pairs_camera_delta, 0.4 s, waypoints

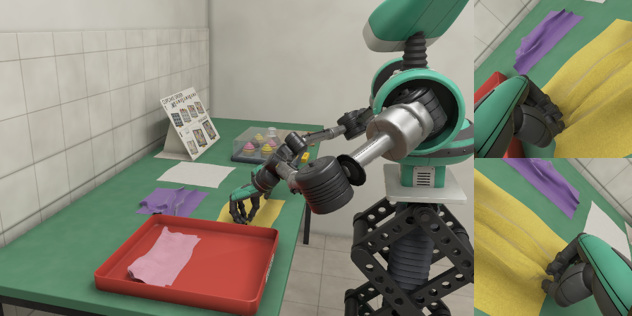R 84 131 1476, -5 95 30, -98 -10 17, 0, tips 16 30 123, 20 43 123, 5 43 123, -12 47 122, -28 88 110. L 21 185 1298, -3 94 33, 91 17 -38, 0, tips 17 -30 123, 20 -45 124, 5 -42 123, -12 -47 122, -28 -49 110. Base. Camera 585, 2 -95 -30

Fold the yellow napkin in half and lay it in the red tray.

R: position x=-1 y=-2 z=+0 rotation rx=+0.0 ry=+0.0 rz=-0.1 thumb thumb_x=+4 thumb_y=+32 thumb_z=-14 index index_x=-2 index_y=-15 index_z=-9 middle middle_x=+0 middle_y=-6 middle_z=-3 ring ring_x=+0 ring_y=+0 ring_z=+0 little little_x=+0 little_y=+0 little_z=+0 | L: position x=-2 y=-1 z=-1 rotation rx=-0.1 ry=-0.1 rz=+0.0 thumb thumb_x=+3 thumb_y=-37 thumb_z=-17 index index_x=-2 index_y=+18 index_z=-10 middle middle_x=+0 middle_y=+6 middle_z=-4 ring ring_x=+0 ring_y=+0 ring_z=+0 little little_x=+0 little_y=+0 little_z=+0 | base forward=+0 left=+0 turn_left=+0.0
